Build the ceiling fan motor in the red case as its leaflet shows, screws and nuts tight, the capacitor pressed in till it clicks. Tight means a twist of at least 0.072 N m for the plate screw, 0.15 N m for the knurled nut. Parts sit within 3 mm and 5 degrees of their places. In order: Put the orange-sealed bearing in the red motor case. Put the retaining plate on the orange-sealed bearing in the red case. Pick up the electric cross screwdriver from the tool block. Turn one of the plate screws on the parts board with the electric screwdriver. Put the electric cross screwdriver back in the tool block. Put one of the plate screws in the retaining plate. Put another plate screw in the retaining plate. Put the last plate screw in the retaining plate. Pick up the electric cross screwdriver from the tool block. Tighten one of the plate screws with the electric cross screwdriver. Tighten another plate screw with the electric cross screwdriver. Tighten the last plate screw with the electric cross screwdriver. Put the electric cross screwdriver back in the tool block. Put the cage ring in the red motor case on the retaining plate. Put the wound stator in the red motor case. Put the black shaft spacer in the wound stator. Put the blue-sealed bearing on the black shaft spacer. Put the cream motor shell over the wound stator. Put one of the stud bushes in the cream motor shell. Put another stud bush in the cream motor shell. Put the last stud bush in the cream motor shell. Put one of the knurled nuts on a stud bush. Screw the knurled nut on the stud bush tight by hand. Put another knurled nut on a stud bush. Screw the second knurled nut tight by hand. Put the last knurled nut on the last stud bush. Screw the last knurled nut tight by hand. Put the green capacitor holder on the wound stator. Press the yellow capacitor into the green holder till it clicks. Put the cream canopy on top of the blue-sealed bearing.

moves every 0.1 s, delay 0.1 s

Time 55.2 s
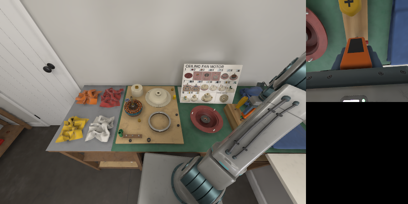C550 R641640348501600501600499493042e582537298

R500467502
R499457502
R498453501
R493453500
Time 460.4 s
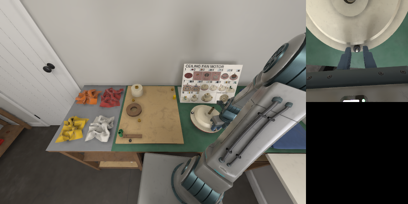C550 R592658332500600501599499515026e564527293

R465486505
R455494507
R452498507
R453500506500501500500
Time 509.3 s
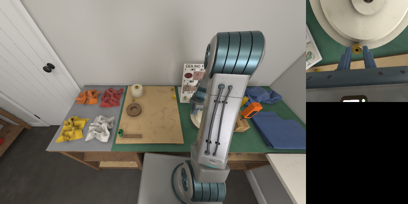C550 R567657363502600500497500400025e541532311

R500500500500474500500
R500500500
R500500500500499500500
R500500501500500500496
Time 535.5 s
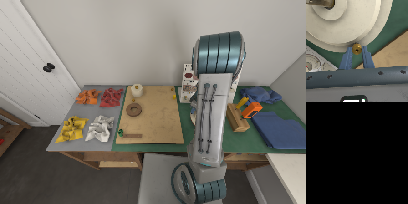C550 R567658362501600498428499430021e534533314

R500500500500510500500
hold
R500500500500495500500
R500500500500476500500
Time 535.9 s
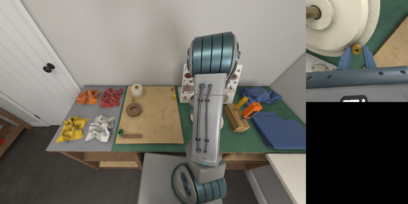C550 R567658362501600498418499443026e532534315

R501500499500457500500
R501500499500448500500
R500499500500447500500
R500500500500447500500
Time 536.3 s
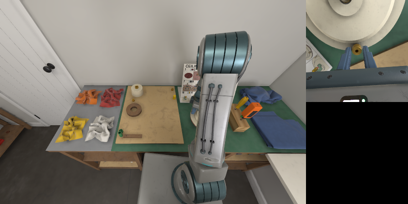C550 R568658362502600499466499406026e536533313

R500500500500452500500
R500500500500471500500
hold
hold
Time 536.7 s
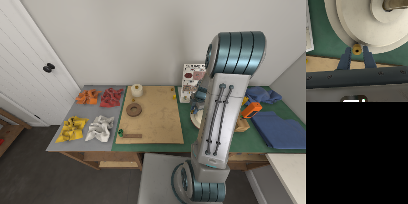C550 R567658363502600500521500402026e542532312

R500500500500501500496
hold
R500500500500500500496
hold
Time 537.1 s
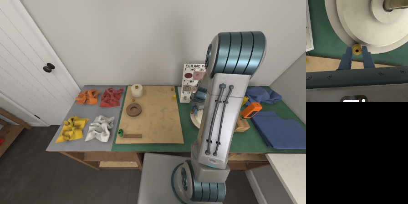C550 R567658363502600500520499402021e542532312

R500500500500505500496
R500500500500524500500
R500500500500542500500
R500500500500551500500e489502504
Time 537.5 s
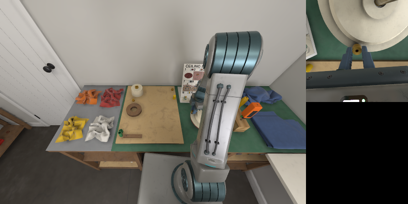C550 R567658363502600499497499400021e540532312

R499500500500552500500
R499500500500552500500
R499500500500548500500
R499500500500529500500
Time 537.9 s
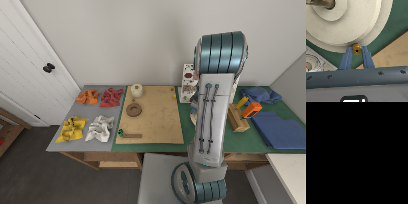C550 R567658362501600498429499429021e535533314

R499500500500510500500
hold
hold
R499500500500499500514
R499500500500499500505
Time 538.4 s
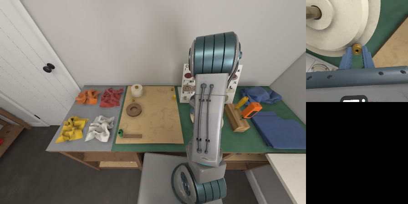C550 R567658362501600498418500443021e532534315

R500500500500500500496
hold
R500500500500495500500
R500500500500476500497
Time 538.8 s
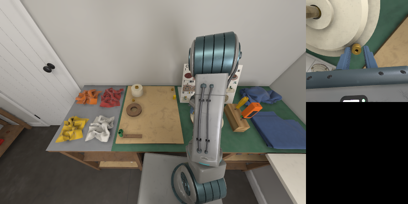C550 R567658362501600498418500443028e532534315

R500499500500458500500
R501499499500449501500
R501500500500448501500
R501500500500448500500
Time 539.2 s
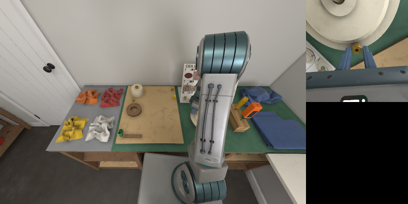C550 R567658362502600498457499410025e537533313

R500500500500453500500
R499500500500471500500
R500500500
hold
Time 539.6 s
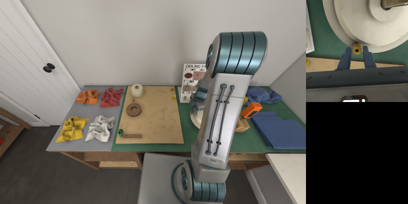C550 R567658363502600500519499402025e542532312

R500500500500500500496
hold
R500500500500500500496
hold
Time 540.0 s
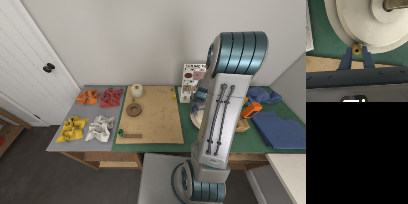C550 R567658363502600500520499402022e542532312

R500500500500505500496
R500500500500524500500
R500500500500542500500
R500500500500550500500
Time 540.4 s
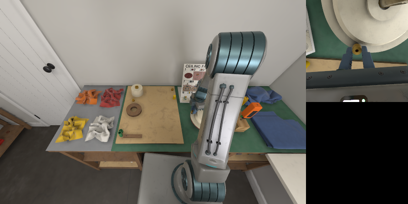C550 R567658363502600499506499400020e541532312

R500500500500552500500
R500500500500552500500
R500500500500547500514
R500500500500528500505
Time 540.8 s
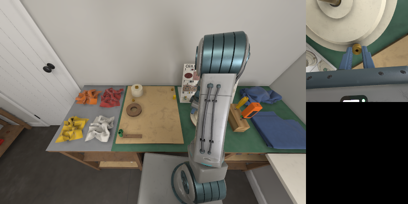C550 R567658362501600498436499423020e535533314

R500500500500510500496
hold
R500500500500495499500
R500500500500476499500
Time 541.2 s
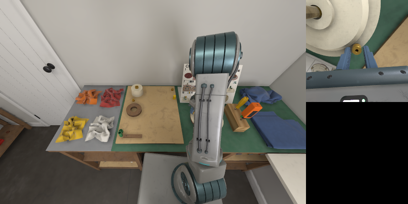C550 R567658362500600498418499442028e533534315

R500500500500458500500
R501500500500450501500
R501500500500448500503
R500500500500448500500
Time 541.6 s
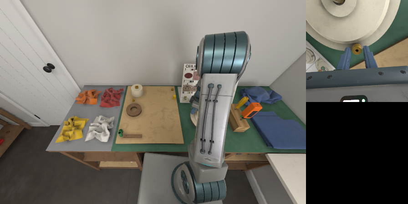C550 R567658362501600499457499410028e537533313

R499500500500454500496
R500499500500472500500
hold
R500500500
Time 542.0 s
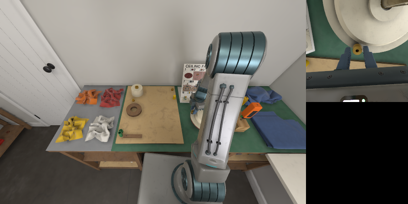C550 R567658363502600500518500402027e542532312

R500501500500500500496
hold
R500500500500500500496
hold
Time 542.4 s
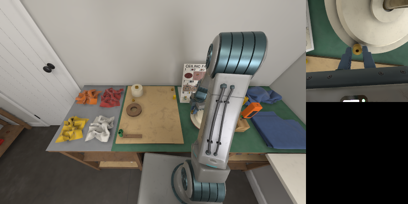C550 R567658363502600500519500402023e542532312

R500500501500501500496
hold
R500500501500505500500
R500500501500523500500
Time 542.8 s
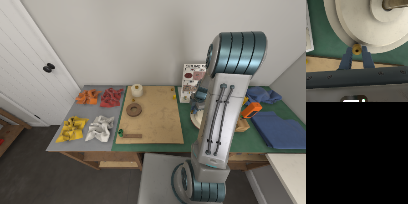C550 R567658363502600500519499402021e542532312

R499500500500541500500
R499500500500550500500
R499500500500551500500
R500500500500551500500
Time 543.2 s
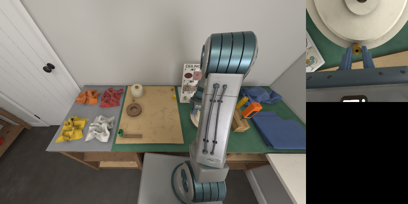C550 R567658362502600499469499405021e538533313

R500500500500547500500
R500500500500529500500
hold
hold
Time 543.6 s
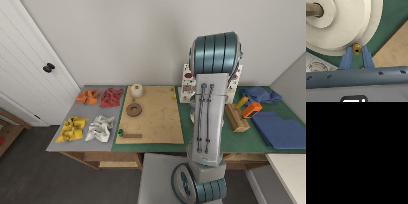C550 R567658362501600498420499441021e532534315

R500500500500500500514
R499500500500500500505
R500500500500500500496
hold
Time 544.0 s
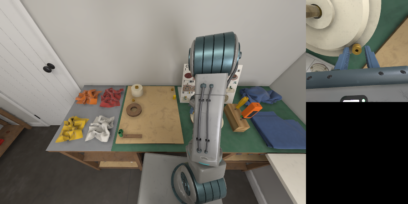C550 R567658362501600498419499442025e532534315

R500500499500500500496
hold
R500499500
R501500500500487500500
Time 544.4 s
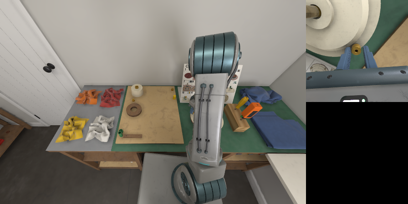C550 R567658361501600498419499442027e532534315

R500500500500466500500
R500500500500453500500
R500499500500450500503
R500500500500450500500
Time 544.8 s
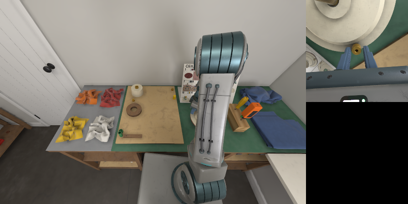C550 R567658362502600498449499414027e536533314

R500500500500449500496
R500500500500462500500
R500500500500482501500
hold
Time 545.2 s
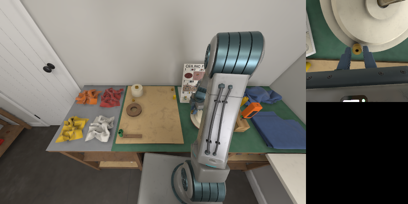C550 R567658363502600500515499401026e541532312

R501500500500500500496
R500500500
R500500500500501500496
hold
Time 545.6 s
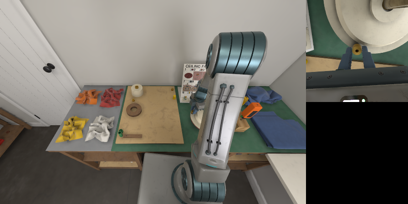C550 R567658363502600500519499402022e542532312

hold
R500500500500513500500
R500500500500533500496
R500500500500546500500
